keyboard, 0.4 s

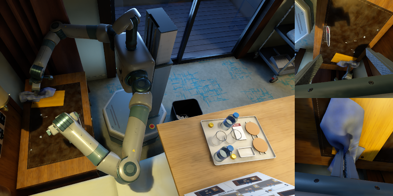R -723 1240 815, -35 93 -8, 21 0 -98, 4. L -377 988 460, -34 86 38, -74 0 -67, 128. Base. Camera 1769, 7 83 55, 100 -9 0

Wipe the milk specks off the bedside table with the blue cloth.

R> d25 r1 w28 x3
